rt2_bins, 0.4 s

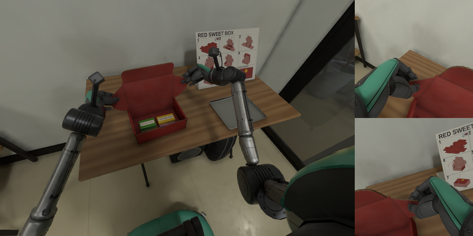R 627 -246 877, 32 72 -62, 92 -40 1, 0, tips 15 35 124, 21 49 124, 4 50 126, -12 54 122, -27 49 109. L 589 44 873, 54 -58 -61, -74 -67 -2, 0, tips 15 -39 124, 21 -52 124, 3 -53 126, -13 -57 121, -28 -50 110. Base. Head -20 41. Camera 152 -28 1245, 58 -25 -77, -33 -94 6

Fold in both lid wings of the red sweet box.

0 115 134 127 129 126 74 255 128 128 128 128 128 128 128 128 128 128 128 128 128 128 128 115 114 127 128 122 185 255 128 128 128 128 128 128 128 128 128 128 128 128 128 128 128 128 128 128 128 128
